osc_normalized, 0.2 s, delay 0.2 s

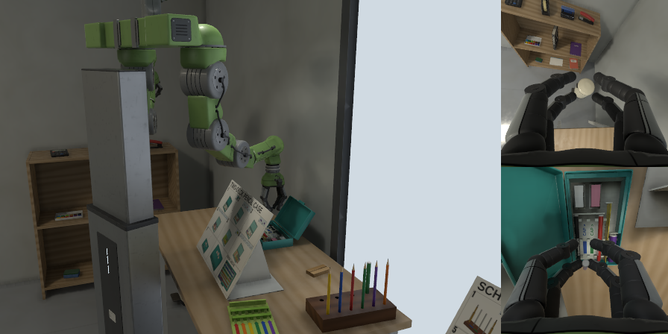R 523 -68 887, -2 -5 -100, -91 41 0, 16, tips 19 -16 147, 18 16 147, -18 10 148, -18 -10 148. L 379 621 1322, 42 61 -67, 90 -35 25, 25, tips 18 21 147, 18 -20 147, -18 -20 147, -18 20 147. Base. Camera -743 -1280 1489, 66 71 -24, 73 -68 0

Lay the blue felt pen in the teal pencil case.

[-0.033, -0.075, -0.158, -0.009, 0.006, 0.000, 0.75, 0.000, 0.000, 0.000, 0.000, 0.000, 0.000, 0.000, 0.000, 0.000, 0.000, 0.000, 0.000, 0.000, 0.000, 0.000, 0.000, 0.000, 0.000, 0.60, 0.000, 0.000, 0.000, 0.000, 0.000, 0.000, 0.000, 0.000, 0.000, 0.000, 0.000, 0.000, 0.000, 0.000, 0.000]
